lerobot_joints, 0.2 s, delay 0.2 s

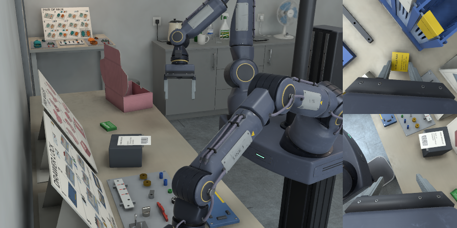R joints 22 -10 -14 131 11 51 -105, 278 -292 181, 23 40 -89, 87 -50 0, 90. L joints 6 69 -26 42 -1 51 20, 695 387 22, 21 14 -97, 55 -83 0, 45. Torso joints 533. Base. Camera 1049 934 659, -48 -80 -35, -86 51 1
{"right_j1.pos": 22.3, "right_j2.pos": -10.1, "right_j3.pos": -13.9, "right_j4.pos": 131.3, "right_j5.pos": 11.1, "right_j6.pos": 50.5, "right_j7.pos": -104.9, "right_grip.pos": 82, "left_j1.pos": 6.0, "left_j2.pos": 68.8, "left_j3.pos": -25.6, "left_j4.pos": 42.4, "left_j5.pos": -0.8, "left_j6.pos": 51.5, "left_j7.pos": 19.8, "left_grip.pos": 41, "t1.pos": 533.2, "forward.pos": 0.0, "left.pos": 0.0, "turn_left.pos": 0.0}

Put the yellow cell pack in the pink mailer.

{"right_j1.pos": 22.3, "right_j2.pos": -10.1, "right_j3.pos": -13.9, "right_j4.pos": 131.3, "right_j5.pos": 11.1, "right_j6.pos": 50.6, "right_j7.pos": -105.0, "right_grip.pos": 82, "left_j1.pos": 3.1, "left_j2.pos": 62.0, "left_j3.pos": -26.2, "left_j4.pos": 44.9, "left_j5.pos": -1.6, "left_j6.pos": 56.2, "left_j7.pos": 19.7, "left_grip.pos": 30, "t1.pos": 533.3, "forward.pos": 0.0, "left.pos": 0.2, "turn_left.pos": 0.0}
